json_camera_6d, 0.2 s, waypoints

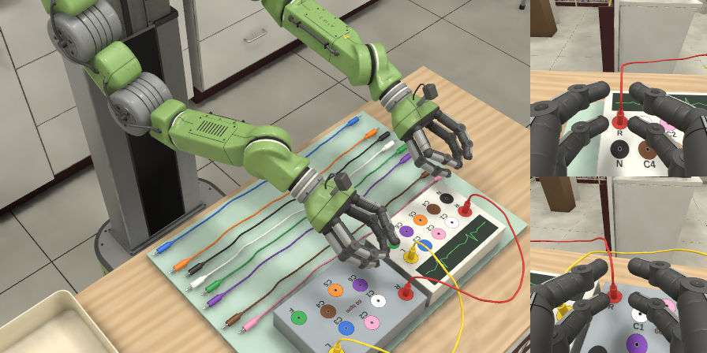R 195 122 1124, 76 65 -10, -59 60 -54, 17, tips 18 -17 147, 18 16 146, -18 17 147, -18 -17 147. L 353 -27 1255, 63 75 -19, -74 51 -44, 16, tips 18 17 147, 18 -16 147, -18 -17 146, -18 17 147. Base. Camera 1082, -1 -67 -75
{"right": {"position": [0.195, 0.122, 1.124], "rotation": [0.284, -0.467, -0.838, -0.589, 0.605, -0.537], "gripper": 0.017, "thumb": [0.018, -0.017, 0.147], "index": [0.018, 0.016, 0.146], "middle": [-0.018, 0.017, 0.147], "ring": [-0.018, -0.017, 0.147]}, "left": {"position": [0.353, -0.027, 1.255], "rotation": [0.233, -0.418, -0.878, -0.741, 0.508, -0.438], "gripper": 0.016, "thumb": [0.018, 0.017, 0.147], "index": [0.018, -0.016, 0.147], "middle": [-0.018, -0.017, 0.146], "ring": [-0.018, 0.017, 0.147]}, "base": [0.000, 0.000, 0.000]}

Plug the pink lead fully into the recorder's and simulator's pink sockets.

{"right": {"position": [0.175, 0.124, 1.104], "rotation": [0.401, -0.329, -0.855, -0.616, 0.593, -0.518], "gripper": 0.017, "thumb": [0.018, -0.017, 0.147], "index": [0.018, 0.016, 0.147], "middle": [-0.018, 0.016, 0.147], "ring": [-0.018, -0.017, 0.147]}, "left": {"position": [0.362, -0.040, 1.246], "rotation": [0.349, -0.282, -0.894, -0.730, 0.516, -0.448], "gripper": 0.017, "thumb": [0.018, 0.017, 0.147], "index": [0.018, -0.016, 0.147], "middle": [-0.018, -0.017, 0.146], "ring": [-0.018, 0.017, 0.146]}, "base": [0.000, 0.000, 0.000]}
